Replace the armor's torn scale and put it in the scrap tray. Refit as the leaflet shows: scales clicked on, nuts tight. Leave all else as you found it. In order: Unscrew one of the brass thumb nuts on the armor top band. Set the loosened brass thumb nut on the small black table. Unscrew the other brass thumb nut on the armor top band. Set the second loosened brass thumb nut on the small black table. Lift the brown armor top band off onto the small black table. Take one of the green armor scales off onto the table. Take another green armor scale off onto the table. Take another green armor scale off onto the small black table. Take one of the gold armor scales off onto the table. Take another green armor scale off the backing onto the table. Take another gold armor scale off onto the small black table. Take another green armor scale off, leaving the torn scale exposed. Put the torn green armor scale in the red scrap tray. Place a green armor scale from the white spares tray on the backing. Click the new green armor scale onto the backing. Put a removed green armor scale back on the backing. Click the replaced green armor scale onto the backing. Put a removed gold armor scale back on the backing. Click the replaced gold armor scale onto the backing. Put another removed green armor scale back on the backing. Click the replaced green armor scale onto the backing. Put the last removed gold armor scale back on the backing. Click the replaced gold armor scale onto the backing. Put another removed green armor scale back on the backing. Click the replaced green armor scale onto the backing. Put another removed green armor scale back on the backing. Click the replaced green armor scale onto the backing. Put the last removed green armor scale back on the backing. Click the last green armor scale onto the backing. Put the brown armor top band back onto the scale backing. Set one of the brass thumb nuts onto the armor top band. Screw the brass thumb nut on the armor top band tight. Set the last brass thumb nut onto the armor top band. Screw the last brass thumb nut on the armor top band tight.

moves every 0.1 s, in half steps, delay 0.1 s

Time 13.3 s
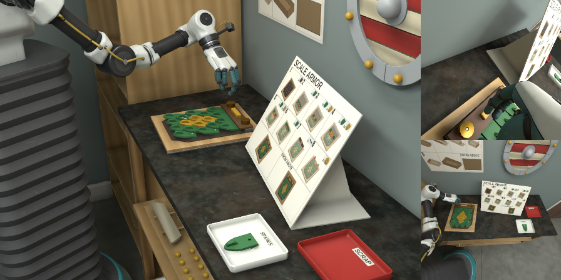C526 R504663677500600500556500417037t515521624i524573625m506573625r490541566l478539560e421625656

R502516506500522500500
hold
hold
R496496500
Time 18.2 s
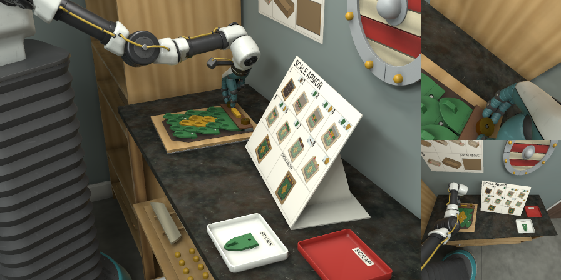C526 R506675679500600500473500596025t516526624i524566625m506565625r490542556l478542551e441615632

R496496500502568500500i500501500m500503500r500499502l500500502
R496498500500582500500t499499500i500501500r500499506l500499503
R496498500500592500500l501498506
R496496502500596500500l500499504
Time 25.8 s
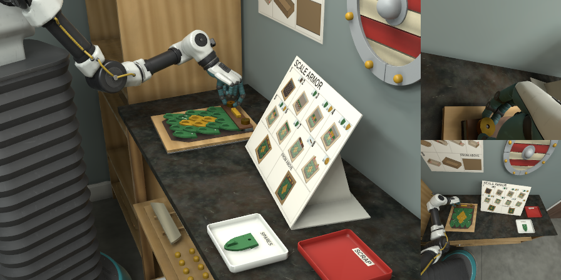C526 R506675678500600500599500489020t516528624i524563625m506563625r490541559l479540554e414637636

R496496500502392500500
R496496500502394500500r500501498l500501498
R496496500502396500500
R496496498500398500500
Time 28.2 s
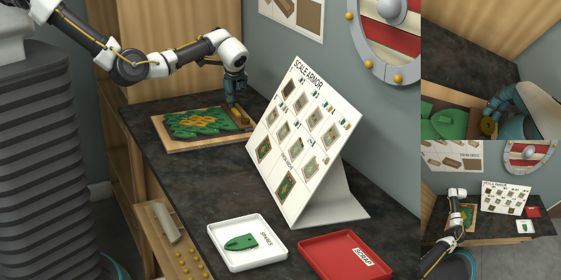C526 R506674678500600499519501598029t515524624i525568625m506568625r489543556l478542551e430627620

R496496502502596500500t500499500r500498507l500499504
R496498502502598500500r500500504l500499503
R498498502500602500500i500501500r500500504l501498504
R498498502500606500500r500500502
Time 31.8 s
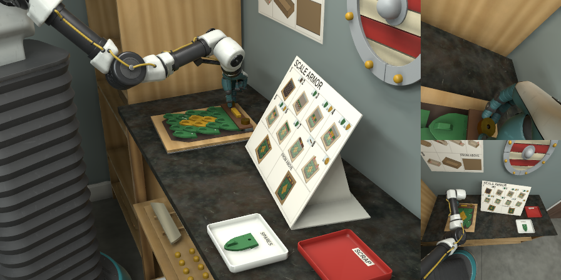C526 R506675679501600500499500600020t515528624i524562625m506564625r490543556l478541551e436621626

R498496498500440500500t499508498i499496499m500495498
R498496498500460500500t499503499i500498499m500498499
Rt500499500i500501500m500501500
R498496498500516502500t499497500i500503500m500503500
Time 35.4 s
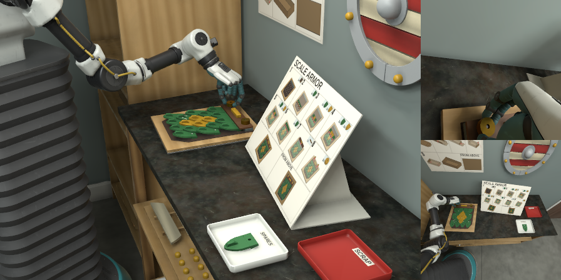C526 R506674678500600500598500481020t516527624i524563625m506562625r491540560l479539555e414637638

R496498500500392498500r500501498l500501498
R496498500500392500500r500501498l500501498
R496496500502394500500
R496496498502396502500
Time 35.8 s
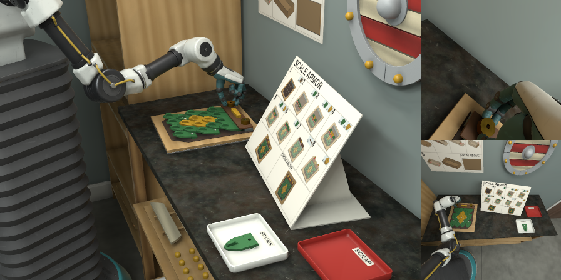C526 R506674679501600499584500554020t516527624i524563625m506562625r490541557l479541552e419635622

R496496498502400502500t498509498i499495499r500501499l500501499
R498498498500402500500
R498498498500402500500
R498496498500408502500r499502499
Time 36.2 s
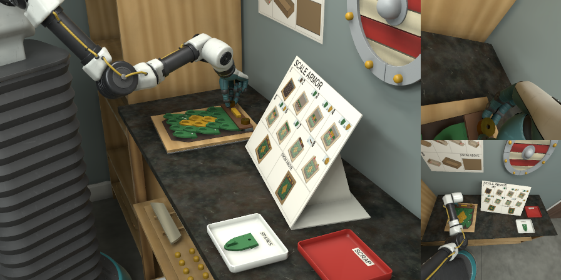C526 R506674679501600500529500596020t516527624i524562625m506562625r490542556l478542551e431626621

R498496498500424502500
R498498498500436502500
R498496498500442502500
R496496498500462502500
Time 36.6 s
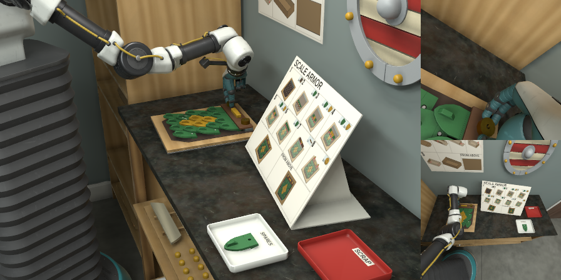C526 R506674679501600500477500597020t516527624i524563625m506562625r490543556l478542551e441615633

R496496498500484502500
hold
hold
R498496498498498500500t498508498i499496499m501496498
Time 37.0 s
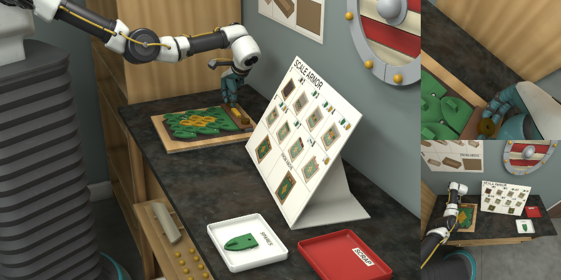C526 R506674679500600501465499594020t516527624i524563625m506562625r490543556l478542551e442612635

R498496498498502500500t499503499i500498499m500498499
R498496498500522500500t500499500i500501500m500501500
R498496498500544500500t500497500i500503500m499503500
R496496496500556500500t500496500i500505500m500504500
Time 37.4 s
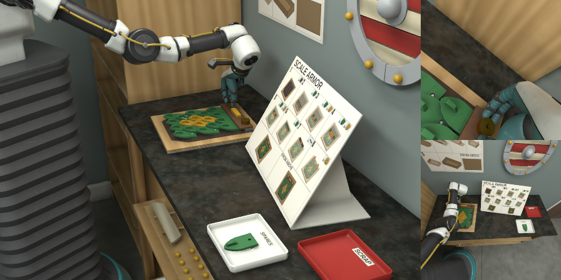C526 R506674679501600500470500595022t516526624i524563625m506563625r490543556l478542551e442614634

R496496498502562500500m500503500
R496498500502576500500t500499500
R496498502500590500500
R494496502500594500500i500502500m500503500r500499502l500500502
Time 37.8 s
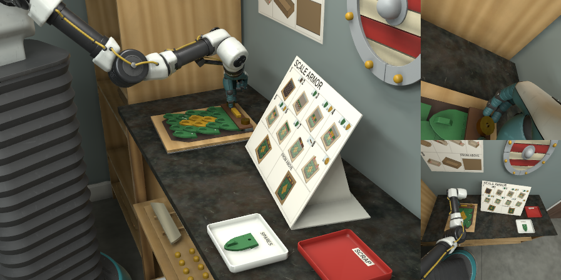C526 R507674678501600500514500599030t516523624i524568625m506567625r490543556l478542551e433625621

R496496502502596500500r500498506l501498505
R496498502502598500500r500498504l500499503
R496498502500602500500r501497504l501498505
R498498502498606500500t499500500r501498504l500499504
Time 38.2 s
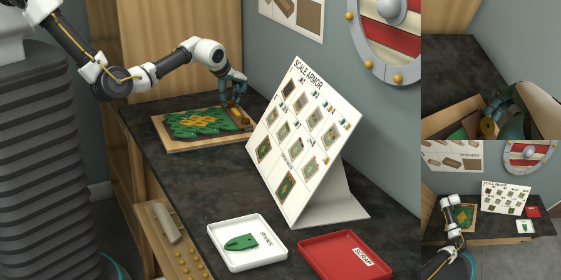C526 R506674678500600501579499562032t516523624i524570625m506570625r490541560l478541555e418636623

R498498502498608500500
R498498502498610500500r500500502
R498498502498610500500r499501502l500500501
R498498500498612500500
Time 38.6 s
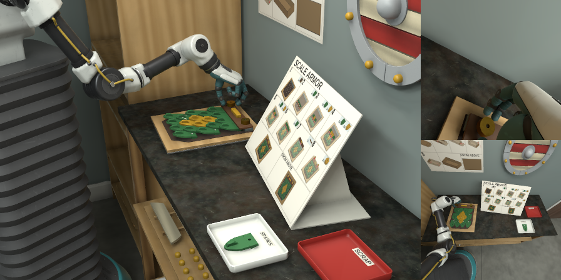C526 R506674678500600501600500501032t515523624i524570625m506570625r491539564l478539559e414637635

R498498500498612502500
R496496502498604502500t500505500i500496500m501495500
R496496502498592502500r500500501
R496496500498582502500i500496500m500495500
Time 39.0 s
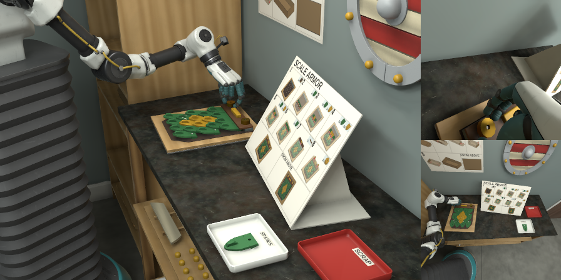C526 R506675679500600501567501426028t515525624i524568625m506568626r490540565l478539559e421625656

R496494498498556500500t500504500i500495500m500494500
R496494500498526500500t501499500m500494500
Ri500495500m500499499
R496496500500496500500t501503500i499500500m500498499
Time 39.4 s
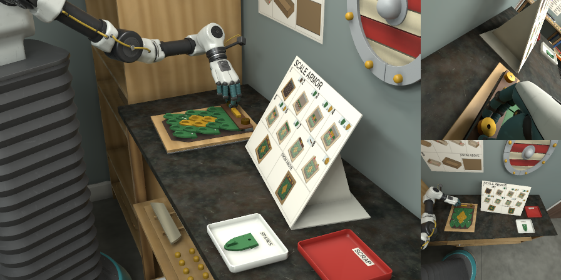C526 R506674678501600500540500408022t514526625i524564625m507564626r490540566l478539559e426618661

R496496500t501509498i499499499m500496498r500500499l501500499
R496496500500494500500t501512498i499498499m500495499r500500497l501500497
R498496500500474500500t501510498i500497499
R498496500500444500500t500509498i500496499m499495498r500500497
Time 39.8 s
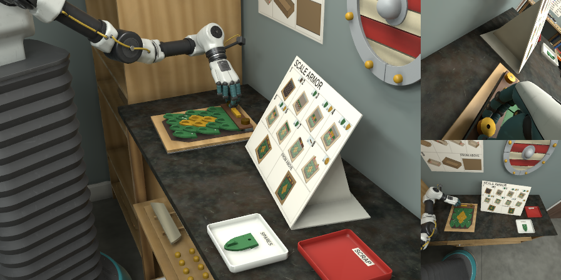C526 R506674678500600500542500409021t515527624i523564625m507563626r490540565l479539558e425619661

R498496500500422500500r500500497l501500498
R498496500500406500500t500510498i499495499m500494498l501501498
R498496500500398498500r500500497l500501498
R496496500500392498500t500510497r500500497l500500498
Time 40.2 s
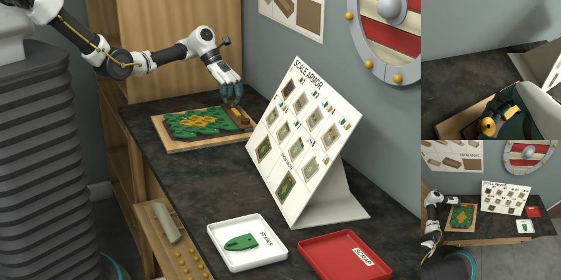C526 R506674678500600500580501440020t515528624i524564625m506563626r490540561l479540555e417630650

R496496500500392498500t500512497l500500498
R498496500500390500500i499494498r500501497l500501498
R498496500500392500500t499511497m499494497l500501498
R498496500500392500500
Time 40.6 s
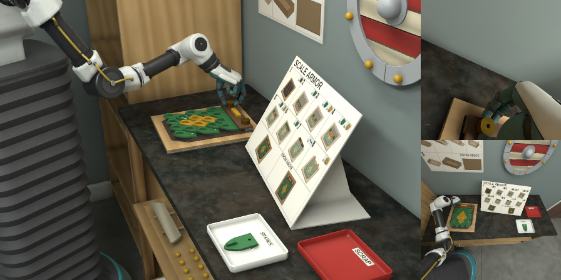C526 R506674678500600500598500522020t515528624i524563625m507563626r490540558l478541552e415637629

R496496500502396500500
R496496498502398500500r500502499l500501499
R498496498500400502500
R498496500500402502500
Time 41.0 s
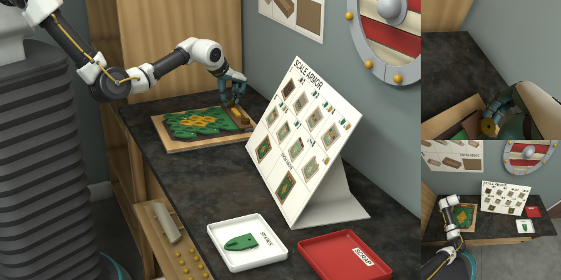C526 R506674678501600500565499576020t515528624i523564625m506563625r490541557l478541551e422633619

R498496500500402502500
R498496498502410502500
R498496498500426502500
R498496498500438500500
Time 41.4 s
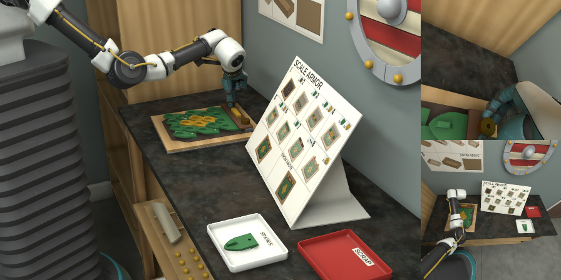C526 R506674679501600500503500600020t515528624i523563625m506562625r490542556l478542551e434623624

R498496498500442500500
R496494498500462502500t498510497r499501499
R494494498498484502500
Rm501496499
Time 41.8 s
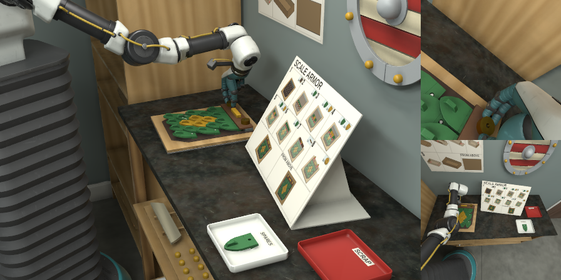C526 R506674679501600501466499594019t515529624i524564625m506562625r490542556l478542551e442612635

hold
hold
R496496500500498500500t500505499i500496499m500497499
R496496500500500500500t501500500i500499500m499499500
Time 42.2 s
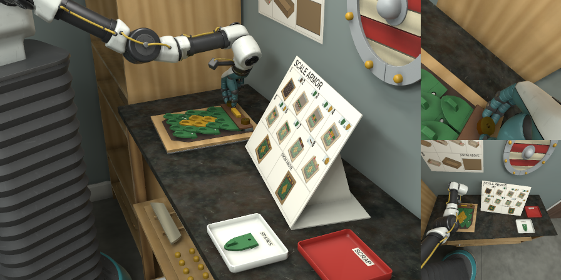C526 R506674678501600500465500593019t513529624i524564625m507563626r490543556l478542551e443611636

R496496498500520500500t500498500i500502500m499502500
R496496498500542500500t500496500i499504500m500504500
R494496498500554500500t500496500i500505500m500505500
R494496500500560500500t500498500i500503500
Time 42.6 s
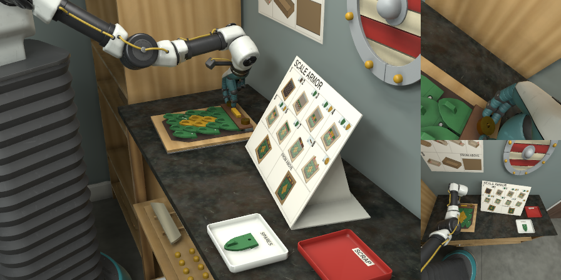C526 R506674678501600500477500597024t514527624i524566625m506565626r490543556l478542551e440616631

R496496500500574500500m500504500r500499501l500500501
R498496502502588500500t501500500r500498504l500498504
R496496502502596500500r501497505l501497504
R496496502502596500500t501499500r500499506l501498506
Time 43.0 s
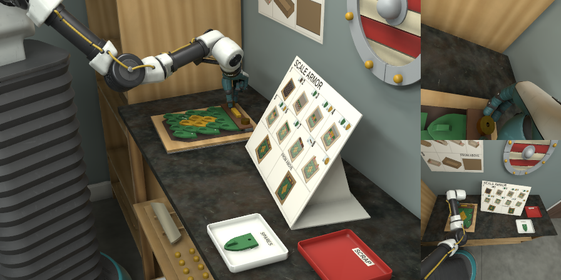C526 R506674678500600500528500596030t514524624i524569625m506570626r490542557l478542552e430627620

R496498502500598500500l500500503
R496498502500602500500r500500502l500500503
R498498502500604500500r500500502
R498498502498608500500r500500502l501500502
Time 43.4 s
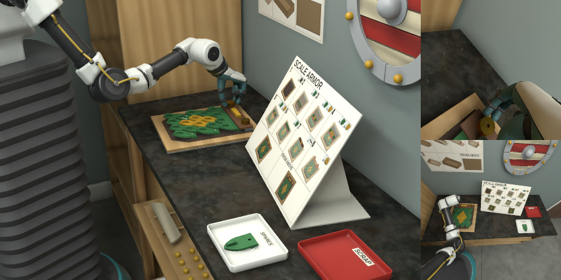C526 R506674678500600501582500557031t515524624i524569625m506570626r490541563l478540557e419636622

R498498502498610500500r500500502
R498498502498610500500r500500502l501500501
R498498502498612500500
R498498502498612502500
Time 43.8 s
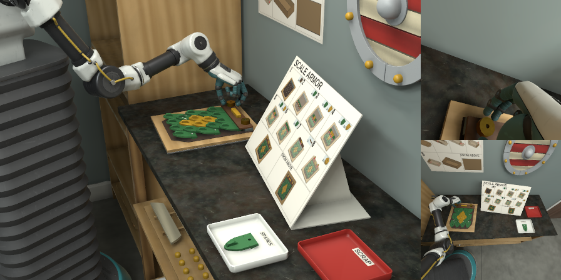C526 R506674678500600502599500484031t515524624i524569625m506570626r490540565l479540559e414636639

R496498502498606502500t500504500i500495500m500494499
R496496500498594502500
R496496500498584502500i500495500m500494500
R496494498498560500500t500503500i500495500m500495500
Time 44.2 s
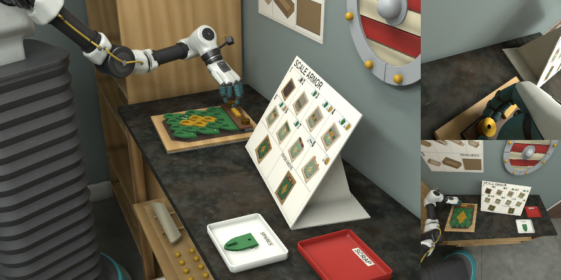C526 R506675678501600501556501417024t515526624i524565625m506565625r490540566l479539559e423622659

Rt501499500i500495500m500501500
Rt501500500i500499500m500499499
R496494500500498502500t501505499i499498499m500497499
R496496500500496502500t501509498i499497498m500495498r500500497l500500497
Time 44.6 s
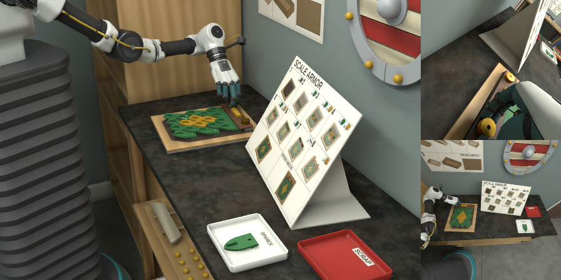C526 R506674678501600500540500408023t515525624i524563626m506564625r490540566l479539559e426618661

R496496502500496500500t501506499i499497499m500497499
R496496500500484500500r500500497
R496494500500468500500t500506499i499496499r500500497l501500498
R496494500500458498500t500507499i499495499m500496499l501501498
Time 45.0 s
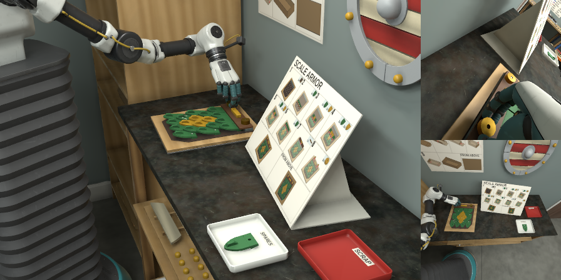C526 R506674678500600500547500412021t516527624i524564626m506563625r490540563l479540556e423622659

R498494500500456498500r500500497l501501498
R498494500500444500500t499507498i499494498r500500497l500500498
R498494500500420500500l500500498
R496494500500404498500r500501497l500500498
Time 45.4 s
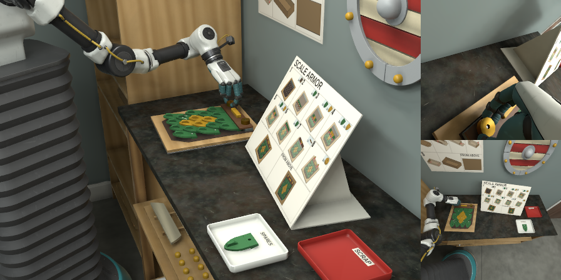C526 R506674678500600500576500435021t515528624i524564626m506563625r490540559l479540554e417631650

R496494500500398498500t499509498l500501498
R496494500500396500500i499493498m500495498
R496494500500396500500t499509498r500501499l500501499
R498496500500398500500
